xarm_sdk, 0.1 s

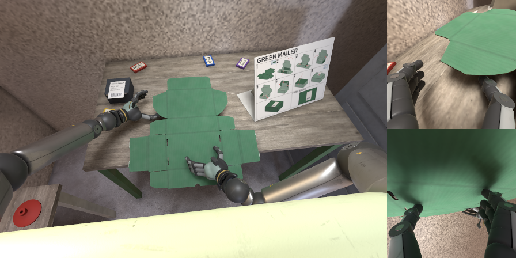R 418 -76 825, 77 36 -53, -42 91 1, 116, tips 0 -68 145, 23 66 146, 0 65 147, -23 65 147. L 705 146 846, 62 -68 -38, -78 -53 -33, 110, tips 0 65 145, 23 -63 147, 0 -63 147, -23 -63 147. Base. Head -6 58. Camera 119 -7 1538, 52 -5 -85, -10 -99 0
right.set_servo_cartesian([417.5, -76.0, 825.1, 179.1, 58.1, -156.1])
right.set_gripper_position(782)
right.move_thumb(0.0, -68.3, 144.5)
right.move_index(23.0, 66.0, 146.4)
right.move_middle(0.0, 65.4, 146.7)
right.move_ring(-23.0, 65.4, 146.7)
left.set_servo_cartesian([704.9, 145.7, 846.4, -139.0, -60.0, -92.8])
left.set_gripper_position(740)
left.move_thumb(0.0, 64.6, 144.8)
left.move_index(23.0, -62.8, 146.6)
left.move_middle(0.0, -62.8, 146.8)
left.move_ring(-23.0, -62.8, 146.8)
base.move(0.0, 0.0, 0.0)
head.move(-5.7, 58.3)

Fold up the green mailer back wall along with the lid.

right.set_servo_cartesian([417.7, -76.3, 814.2, 179.0, 56.1, -155.9])
right.set_gripper_position(680)
right.move_thumb(0.0, -64.4, 146.0)
right.move_index(23.0, 64.4, 147.4)
left.set_servo_cartesian([713.3, 125.9, 847.2, -143.8, -62.0, -86.9])
left.set_gripper_position(742)
left.move_thumb(0.0, 64.8, 144.7)
left.move_index(23.0, -63.2, 146.5)
left.move_middle(0.0, -63.2, 146.7)
left.move_ring(-23.0, -63.2, 146.7)
base.move(-0.1, 0.0, 0.0)
head.move(-5.9, 58.3)
